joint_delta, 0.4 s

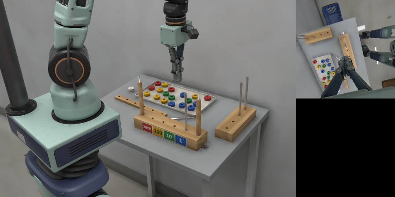R joints 30 12 27 125 -8 44 83, 397 -30 246, 0 0 -100, -98 -18 0, 0. Torso joints 415. Base. Camera -379 -819 781, 55 68 -49, 75 -66 -7

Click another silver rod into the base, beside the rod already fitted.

R510545508474516506449515 B500500500
